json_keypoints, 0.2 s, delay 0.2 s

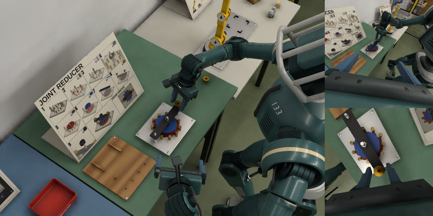R 435 -108 86, 13 17 -98, 78 -62 0, 42. L 368 266 321, 13 -85 -51, -99 -13 -3, 110. Base. Camera 340 815 1363, 10 -57 -82, -97 -23 4
{"right": {"points": [419.1, -128.3, 202.7, 411.1, -88.7, 85.6, 459.5, -127.1, 85.6]}, "left": {"points": [352.3, 367.4, 382.8, 303.4, 257.2, 318.8, 432.3, 274.1, 323.4]}, "base": [0.0, 0.0, 0.000]}

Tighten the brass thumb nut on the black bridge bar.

{"right": {"points": [436.1, -109.0, 201.8, 405.8, -100.5, 82.0, 464.9, -118.8, 81.7]}, "left": {"points": [352.3, 367.5, 382.6, 303.5, 257.2, 318.7, 432.3, 274.2, 323.2]}}
